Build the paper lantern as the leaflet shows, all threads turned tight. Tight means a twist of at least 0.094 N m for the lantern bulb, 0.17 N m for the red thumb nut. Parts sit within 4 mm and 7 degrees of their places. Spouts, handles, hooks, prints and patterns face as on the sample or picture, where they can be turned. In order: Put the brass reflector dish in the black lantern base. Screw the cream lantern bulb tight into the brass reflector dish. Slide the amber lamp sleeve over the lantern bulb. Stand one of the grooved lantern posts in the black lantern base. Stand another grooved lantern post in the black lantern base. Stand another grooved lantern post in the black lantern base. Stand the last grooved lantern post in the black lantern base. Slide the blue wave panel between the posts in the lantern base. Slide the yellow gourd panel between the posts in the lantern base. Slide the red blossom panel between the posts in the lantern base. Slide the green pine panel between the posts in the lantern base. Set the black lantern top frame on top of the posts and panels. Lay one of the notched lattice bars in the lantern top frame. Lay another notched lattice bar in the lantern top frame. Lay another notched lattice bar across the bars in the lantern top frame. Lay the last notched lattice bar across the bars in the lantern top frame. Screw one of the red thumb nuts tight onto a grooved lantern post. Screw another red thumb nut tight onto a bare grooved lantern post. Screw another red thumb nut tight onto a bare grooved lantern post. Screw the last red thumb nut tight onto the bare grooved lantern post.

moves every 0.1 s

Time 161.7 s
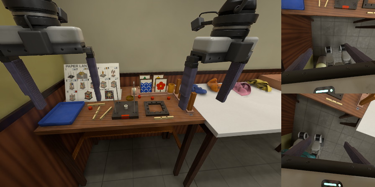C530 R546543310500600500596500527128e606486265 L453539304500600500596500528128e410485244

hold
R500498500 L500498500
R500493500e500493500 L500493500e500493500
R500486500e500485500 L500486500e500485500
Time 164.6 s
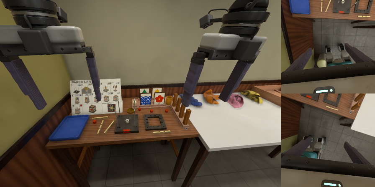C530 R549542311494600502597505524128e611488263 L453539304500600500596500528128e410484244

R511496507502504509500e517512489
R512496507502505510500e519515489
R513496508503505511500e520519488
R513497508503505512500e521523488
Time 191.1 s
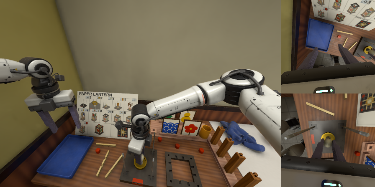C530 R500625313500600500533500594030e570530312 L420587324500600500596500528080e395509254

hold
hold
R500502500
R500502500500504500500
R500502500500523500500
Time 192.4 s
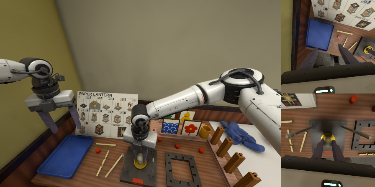C530 R500625313500600500592500461030e569530312 L420588324500600500596500528080e394509254

R500502500500557500500e499498500
R500502500500557500500
R500502500500556500500
R500502500500556500500e499496499
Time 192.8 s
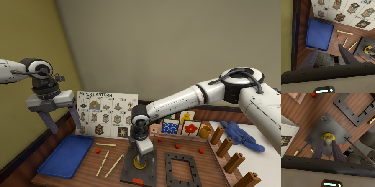C530 R500626313500600500531500405030e569529312 L420588324500600500596500528080e394509254

R500502500500557500500
R500502500500557500500
R500502500500556500500
R500502500500556500500
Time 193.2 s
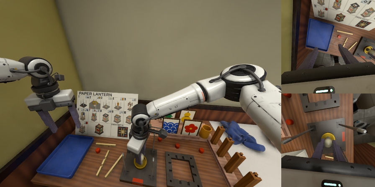C530 R500625313500600500448500415030e569527312 L420587324500600500596500528080e395509254

R500502500500557500500e497496500
R500502500500557500500
R500502500500556500500
R500502500500556500500
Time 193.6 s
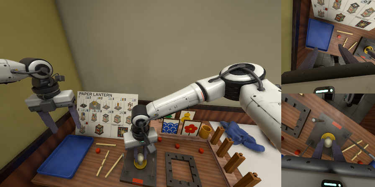C530 R500626313500600500401500484030e568526312 L420588324500600500596500528080e395509254

R500502500500556500500e496494499
R500502500500556500500
R500502500500556500500
R500502500500556500500
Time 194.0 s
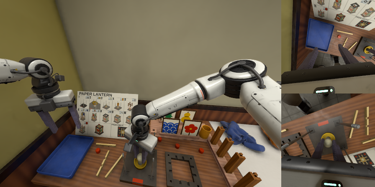C530 R500625313500600500424500564030e567524312 L420588324500600500596500528080e395509254

R500502500500553500510
R500502500500538500500
R500502500500521500500
R500502500500509500500
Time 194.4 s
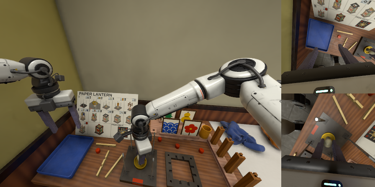C530 R500626313500600500472500596040e566523311 L420588324500600500596500528080e395509254

hold
hold
R500500500500500500500
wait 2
R500500500500477500500e499499500
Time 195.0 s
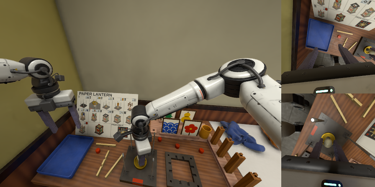C530 R500626313500600500474500597040e566523311 L420588324500600500596500528080e395509254

R500499500500453500500
R500499500500445500500
R500500500500445500500
R500499500500445500500
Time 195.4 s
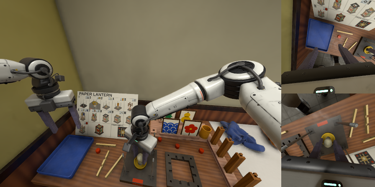C530 R500626313500600500414500550040e567525312 L420588324500600500596500528080e394509254

R501499500500444500500e502501500
R500499500500444500500
R500500500500444500500
R500500501500444500500
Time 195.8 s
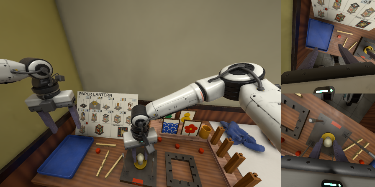C530 R500626313500600500406500467040e568526312 L420588324500600500596500528080e395509254

R500499500500444500500
R500499500500444500500e501501500
R500500500500444500500
R500500500500445500500
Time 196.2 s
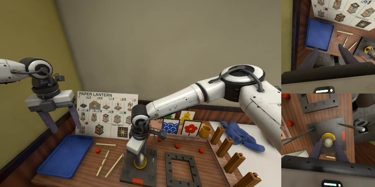C530 R500625313500600500463500407040e568528312 L420588324500600500596500528080e395509254

R500499500500445500500
R500499500500444500500e501501500
R500499500500444500500
R500499500500444500500
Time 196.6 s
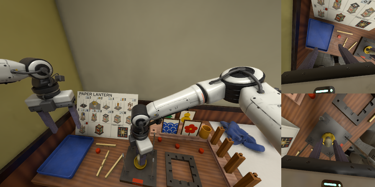C530 R500625313500600501546501411040e569529312 L420588324500600500596500528080e395509254

R500500500500444500500e500501500
R500500500500444500500
R500499500500445499500
R500500500500445499500
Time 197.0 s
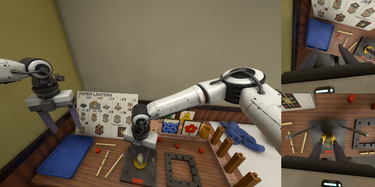C530 R500625313500600500597500477040e570530312 L420588324500600500596500528080e395509254

R500500500500444500500e500501500
R500499500500444500500
R500499500500444500500
R500499500500444500500
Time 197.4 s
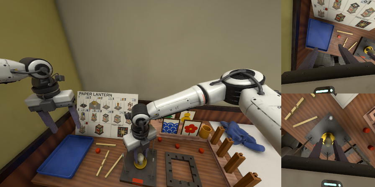C530 R500624313500600500581500559040e570530312 L420588324500600500596500528080e395509254

R500499500500447500497e499499500
R500500500500463499496
R500500500500480500500
R500500500500491500497
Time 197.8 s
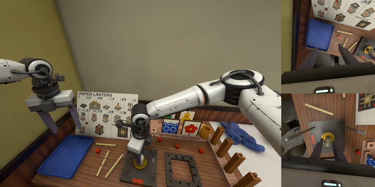C530 R500624313500600500535500594036e570531312 L420588324500600500596500528080e395509254

hold
R500500500500500500497
hold
hold
R500500500500500500497
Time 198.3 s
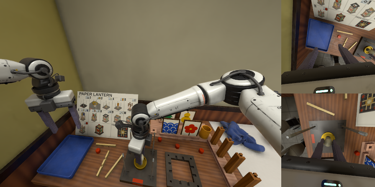C530 R500624313500600500533500594031e570531312 L420588324500600500596500528080e395509254

hold
R500500500500500500496
R500500500500501500508
hold
R500500500500500500500
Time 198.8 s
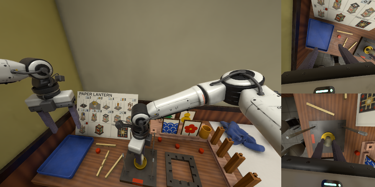C530 R500624313500600500534500594030e570531312 L420588324500600500596500528080e395509254

R500500500500503500500
R500500500500523500500
R500500500500544500500
R500500500500553500500
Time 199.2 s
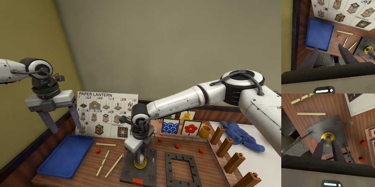C530 R500624313500600500571500570031e570531312 L420588324500600500596500528080e395509254

R500500500500555500500e499497500
R500500500500556500500
R500500500500556500500
R500500500500556500500e498495499
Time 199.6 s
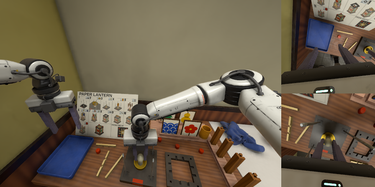C530 R500625313500600500600500492031e570531312 L420588324500600500596500528080e394509254

R500500500500556500500
R500500500500556500500
R500501500500556500500
R500501500500556500500
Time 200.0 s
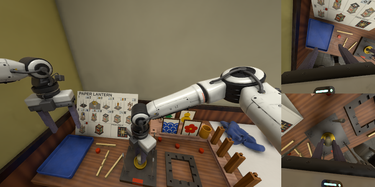C530 R500624313500600500559500419031e569529312 L420587324500600500596500528080e394509254

R500501500500556500500e498497500
R500501500500556500500
R500501500500556500500
R500501500500556500500e498495499
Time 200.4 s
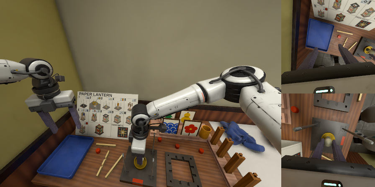C530 R500625313500600500476500403031e569528312 L420588324500600500596500528080e394509254

R500501500500556500500
R500501500500555500500
R500501500500555500500
R500501501500556500500
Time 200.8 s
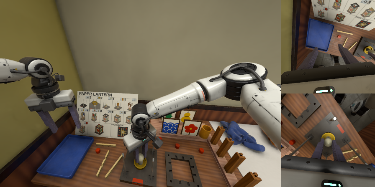C530 R500624313500600500411500454031e568526312 L420587324500600500596500528080e395509254

R500501501500556500500e497494499
R500501501500556500500
R500501500500556500500
R500501500500556500500
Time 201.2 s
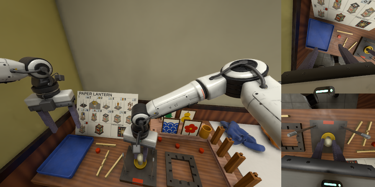C530 R500624313500600500407500537031e567524311 L420587324500600500596500528080e395509254

R500501500500556500500
R500501500500556500500e496493499
R500501500500553500510
R500501500500537500509
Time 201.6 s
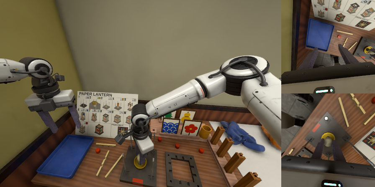C530 R500625313500600500463500593031e566522311 L420588324500600500596500528080e395509254

R500500500500520500500
R500500500500509500500
hold
R500500500
hold
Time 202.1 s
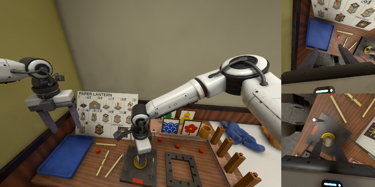C530 R500625313500600500474500597040e566521311 L420588324500600500596500528080e395509254

hold
hold
R500500500500477500500
R500500500500453500500
R500500500500445500500
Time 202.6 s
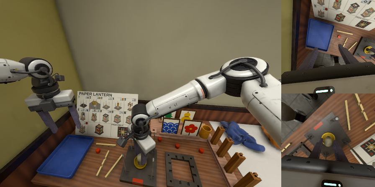C530 R500625313500600500434500575040e567523311 L420588324500600500596500528080e395509254

R500500501500445500500
R500500501500444500500e501501500
R500500500500444500500
R500500500500444500500
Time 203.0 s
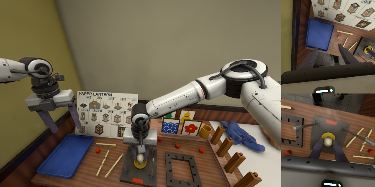C530 R500624313500600500400500499040e567524311 L420587324500600500596500528080e395509254

R500500500500444500500
R500500500500444500500
R500500500500444500500e501503501
R500500500500445500500
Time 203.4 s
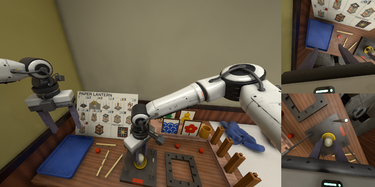C530 R500625313500600500436500423040e568527312 L420588324500600500596500528080e395509254

R500501500500445500500
R500501499500444500500e501502500
R500500500500444500500
R500499500500444500500
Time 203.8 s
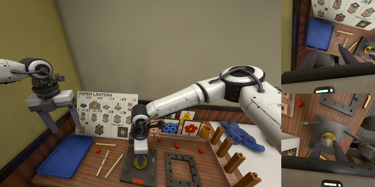C530 R500625313500600500516500401040e569528312 L420588324500600500596500528080e395509254

R500500500500444500500
R500500500500444500500e501501500
R500500500499445500500
R500500500500445500500
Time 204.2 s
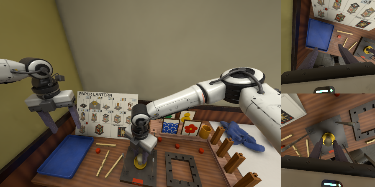C530 R500625313500600500585500447040e570529312 L420588324500600500596500528080e395509254

R500501500500444500500
R500500500500444500500e499500500
R500499501500444500500
R500500500500444500500
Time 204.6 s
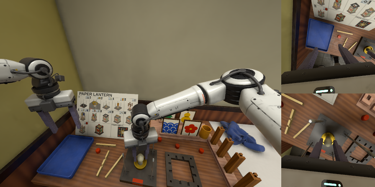C530 R500625313500600500595500531040e570530312 L420588324500600500596500528080e395509254

R500500500500444500500
R500500500500444500500e499500500
R500500500500448500497
R500500500501463500496
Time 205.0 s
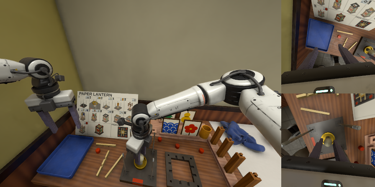C530 R500625313500600500545500589040e570531312 L420588324500600500596500528080e395509254

R500500500501479500500
R500500500500491500500
R500500500500498500497
hold
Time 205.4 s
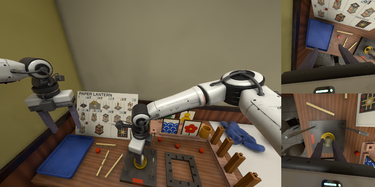C530 R500625313500600500533500594033e571531312 L420588324500600500596500528080e395509254

R500500500500500500497
hold
hold
R500500500500524500500
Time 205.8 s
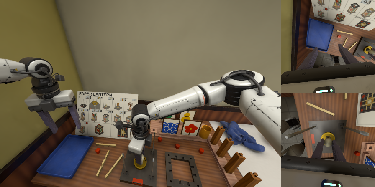C530 R500625313500600500538500593031e570531312 L420588324500600500596500528080e395509254

R500501500500547500500e498497500
R500501500500554500500
R500501500500556500500
R500501500499556500500
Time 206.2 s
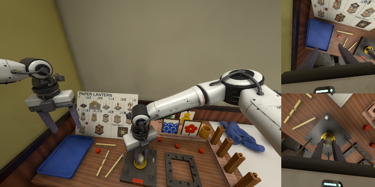C530 R500625313500600501594500534031e570530312 L420588324500600500596500528080e395509254

R500501500499556500500e499498500
R500501500500556500500
R500501500500556500500
R500501500500556500500e499496499
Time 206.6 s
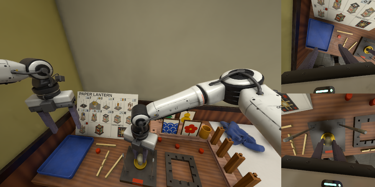C530 R500625313500600500587500451031e570530312 L420588324500600500596500528080e394509254

R500501500500556500500
R500501500500556500500
R500501500500556500500
R500501500500555500500
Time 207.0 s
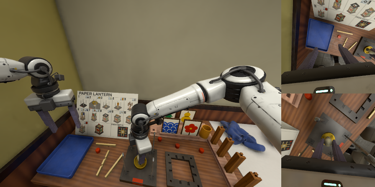C530 R500624313500600500519500402031e569528312 L420587324500600500596500528080e395509254

R500501500500555500500e498496500
R500501500500556500500
R500501500500556500500
R500501500500556500500
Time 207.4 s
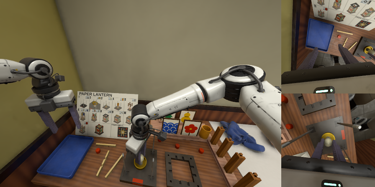C530 R500625313500600500438500421031e569527312 L420588324500600500596500528080e395509254

R500501500500556500500e498494499
R500501500500556500500
R500501500500556500500
R500501500500556500500
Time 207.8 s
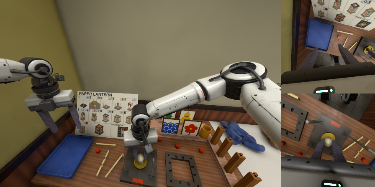C530 R500625313500600500400500496031e568525312 L420587324500600500596500528080e395509254

R500501500500556500500
R500501500500555500500e497494499
R500501500500555500500
R500501500500556500500
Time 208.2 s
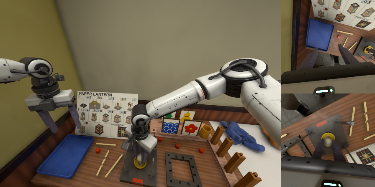C530 R500625313500600500431500572031e567523311 L420587324500600500596500528080e395509254

R500501500500553500509
R500501500500538500500
R500501500500521500500
R500500500500508500500
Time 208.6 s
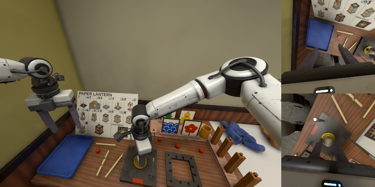C530 R500625313500600500474500596040e566523311 L420587324500600500596500528080e395509254

R500500500500502500500
hold
R500500501
hold
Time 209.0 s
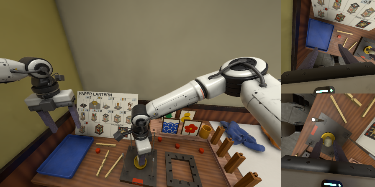C530 R500625313500600500474500597040e566523311 L420587324500600500596500528080e395509254

R500500500
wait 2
R500500500500476500500
R500500500500453500500e501503501
R500500500500447500500
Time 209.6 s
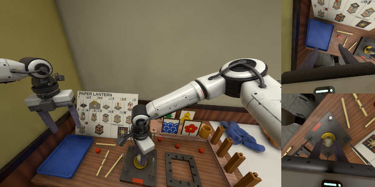C530 R500626313500600500442500581040e567524311 L420588324500600500596500528080e395509254

R500500500500448500500
R500500500500448500500
R500500500500447500500e501502500
R500500500500447500500
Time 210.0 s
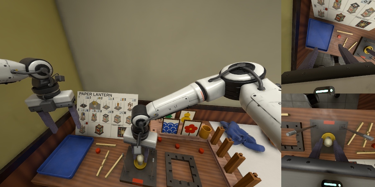C530 R500626313500600500401500514040e568525312 L420588324500600500596500528080e394509254

R500499500500447500500
R500500500500448500500
R500500500500448500500e501501500
R500500500500447500500
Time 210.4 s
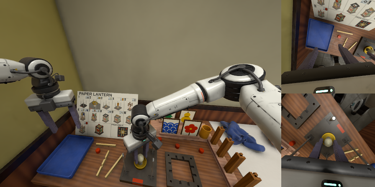C530 R500625313500600500421500438040e568526312 L420587324500600500596500528080e394509254

R500500500500447500500
R500500500500448500500
R500500500500448500500e500500500
R500500500500447500500
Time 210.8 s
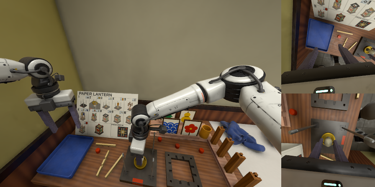C530 R500625313500600500491500400040e569528312 L420587324500600500596500528080e395509254

R500500500500447500500
R500501500500447500500
R500500500500450500497
R500500500500465500500
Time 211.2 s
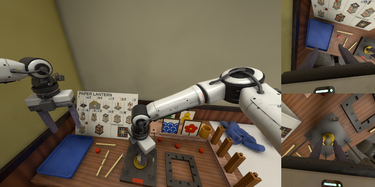C530 R500625313500600500565500424040e569529312 L420587324500600500596500528080e395509254

R500500500500481500496
R500500500500492500500e498497500
hold
R500500500500500500497
